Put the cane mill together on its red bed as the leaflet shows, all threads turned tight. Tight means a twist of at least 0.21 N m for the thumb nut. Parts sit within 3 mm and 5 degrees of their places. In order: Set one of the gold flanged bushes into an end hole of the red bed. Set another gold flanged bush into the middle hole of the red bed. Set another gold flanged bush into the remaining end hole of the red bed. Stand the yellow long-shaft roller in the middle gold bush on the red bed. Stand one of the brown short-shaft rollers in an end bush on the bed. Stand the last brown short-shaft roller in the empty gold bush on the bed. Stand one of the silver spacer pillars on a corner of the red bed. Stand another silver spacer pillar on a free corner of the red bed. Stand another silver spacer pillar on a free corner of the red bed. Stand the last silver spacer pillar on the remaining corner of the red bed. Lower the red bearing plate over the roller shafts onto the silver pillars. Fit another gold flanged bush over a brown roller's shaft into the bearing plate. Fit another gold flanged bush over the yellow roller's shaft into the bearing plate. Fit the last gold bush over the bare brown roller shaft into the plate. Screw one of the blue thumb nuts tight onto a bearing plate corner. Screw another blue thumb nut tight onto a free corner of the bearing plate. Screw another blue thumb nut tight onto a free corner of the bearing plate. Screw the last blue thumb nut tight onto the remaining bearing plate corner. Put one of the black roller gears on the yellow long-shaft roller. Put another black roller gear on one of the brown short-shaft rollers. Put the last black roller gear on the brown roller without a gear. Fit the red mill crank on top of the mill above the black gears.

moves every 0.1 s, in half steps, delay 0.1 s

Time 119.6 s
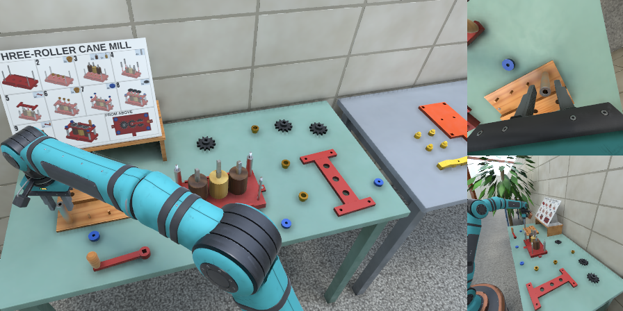C546 R386699389500600500400500500037

R504498500500498500463
R504496500
hold
hold
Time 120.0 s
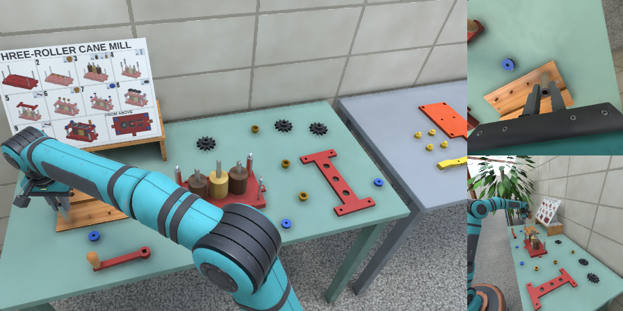C546 R386699389500600500400500499019

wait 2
R502470500
R504444500
R512414500
R526398502
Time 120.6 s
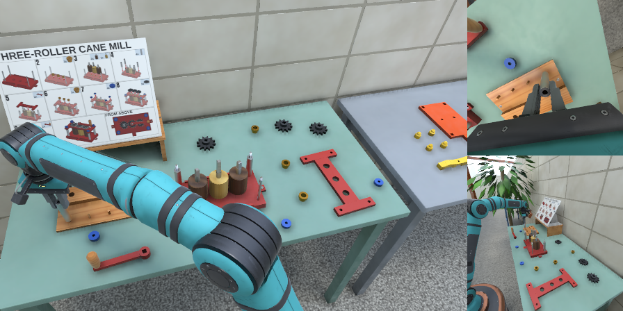C546 R386695389500600500400500499019

R550394507
R574398511
R602408515
R624420519
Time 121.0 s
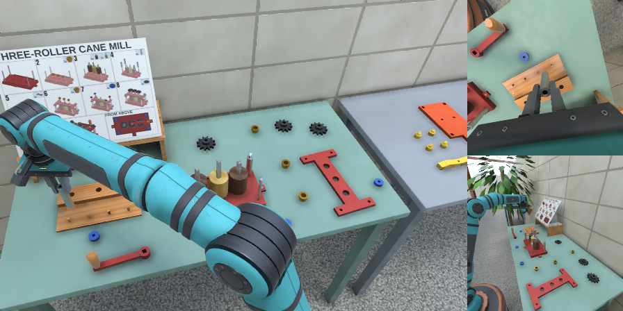C546 R394679390500600500400500499019

R644434521
R658444524
R668454524
R674462524
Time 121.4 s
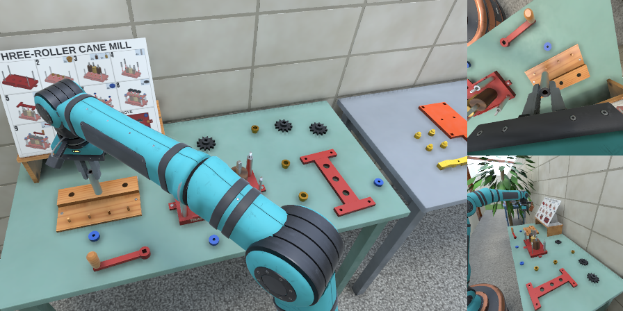C546 R417668394500600500400500499019

R676466524
R676470526
R676470526
R676470526
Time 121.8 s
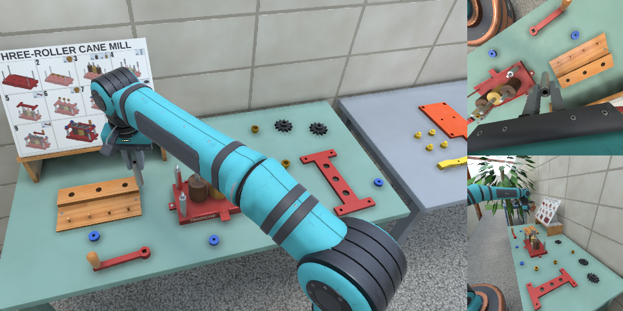C546 R445663398499600500400499499019

R676470526
R676470526
R676470526
R676472526
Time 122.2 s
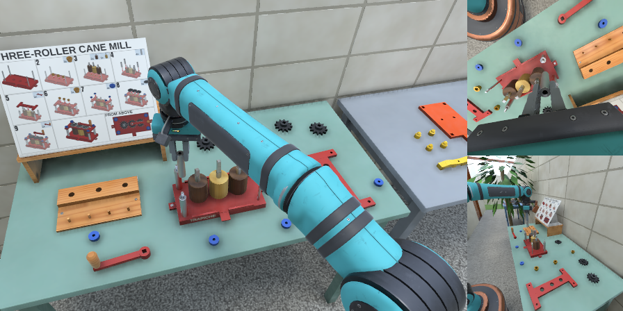C546 R473659402499600500400499499019

R676476526
R674482524
R666494524
R652508522
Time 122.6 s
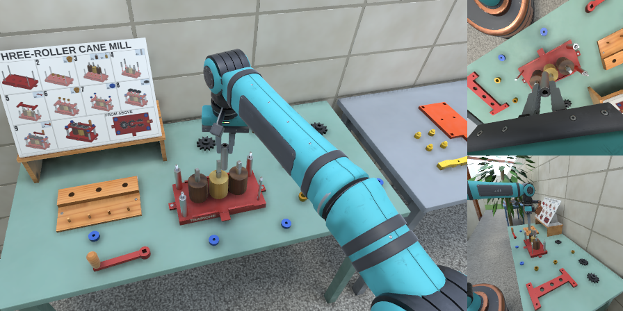C546 R501656406499600500400499499019

R626528517
R600544513
R566552509
R540554506
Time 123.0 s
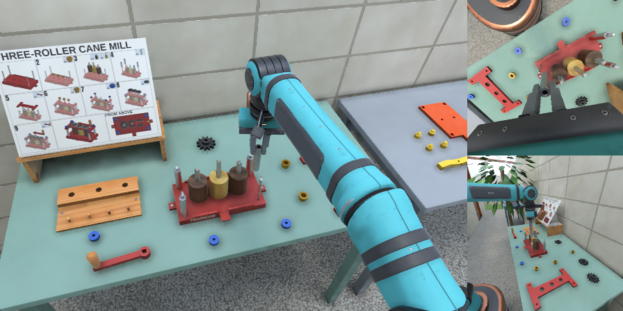C546 R521661409499600500400499499019

R520538502
hold
hold
hold
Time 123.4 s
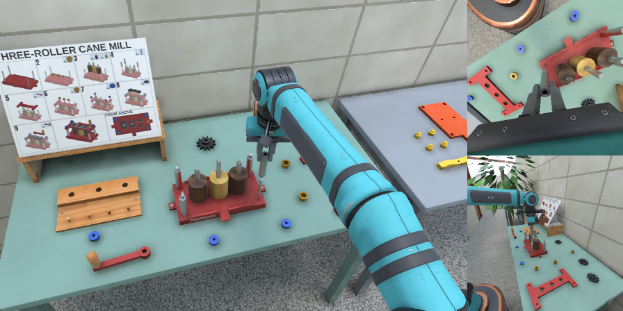C546 R525667410500600500400500499019

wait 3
R498498496
hold
hold
R498496496
hold
hold
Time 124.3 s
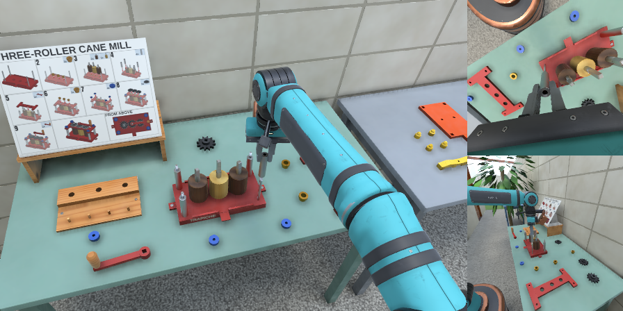C546 R525667410500600500400500499019

hold
R502498498
R502502498
R502506498
R500510498
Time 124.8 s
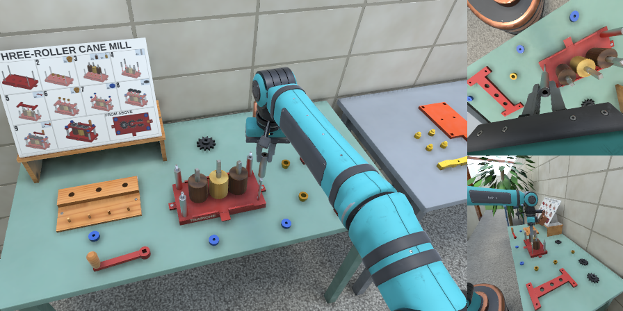C546 R525667410500600500400500499019

R500510498
R500510498
R500508498
hold
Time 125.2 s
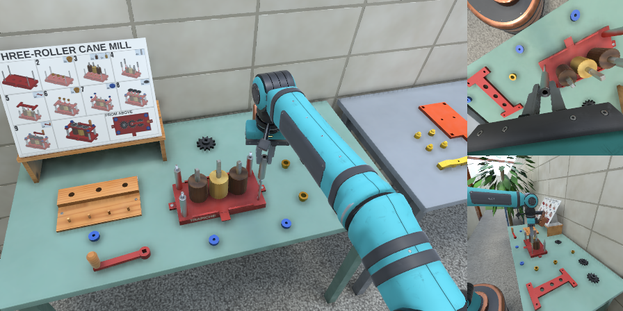C546 R525669410500600500400500499019

R500500498500502500500
hold
hold
hold
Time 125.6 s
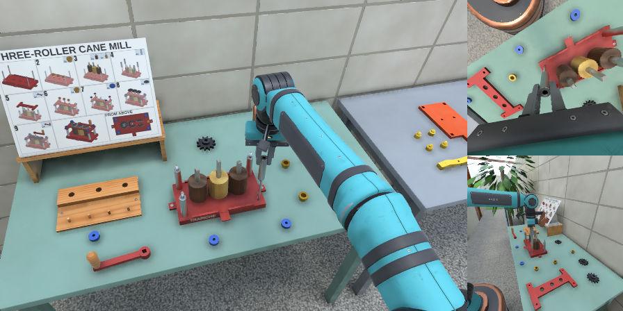C546 R525670410500600500400500500019

R500518496
R500538496
R500562498
R500572498
R502578498
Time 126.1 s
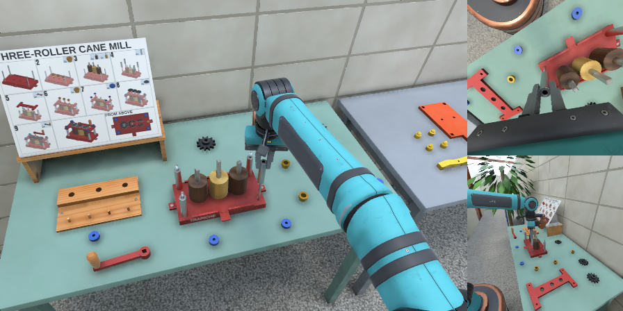C546 R525677410500600500400500500019

R502578498
R500572498
R500566498
R500548498
